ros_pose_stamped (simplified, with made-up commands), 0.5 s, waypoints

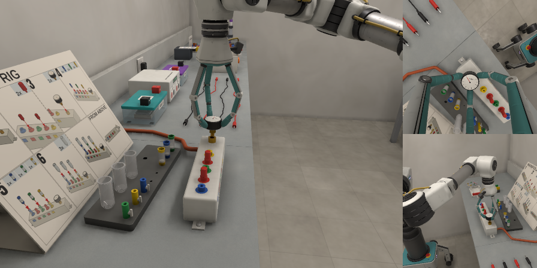R 592 -289 113, 0 0 -100, -40 92 0, 39, tips 0 -26 199, 23 13 199, -22 13 199. Camera 486 400 393, 17 -89 -41, -98 -19 1
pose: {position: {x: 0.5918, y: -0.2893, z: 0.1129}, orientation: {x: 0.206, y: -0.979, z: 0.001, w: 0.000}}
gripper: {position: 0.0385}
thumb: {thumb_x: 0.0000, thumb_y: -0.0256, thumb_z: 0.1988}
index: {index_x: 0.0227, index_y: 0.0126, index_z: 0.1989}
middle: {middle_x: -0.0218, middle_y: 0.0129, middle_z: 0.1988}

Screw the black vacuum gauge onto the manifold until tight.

pose: {position: {x: 0.5917, y: -0.2908, z: 0.1000}, orientation: {x: 0.206, y: -0.979, z: 0.001, w: 0.000}}
gripper: {position: 0.0240}
thumb: {thumb_x: 0.0000, thumb_y: -0.0147, thumb_z: 0.1958}
index: {index_x: 0.0073, index_y: 0.0037, index_z: 0.1939}
middle: {middle_x: -0.0062, middle_y: 0.0046, middle_z: 0.1938}
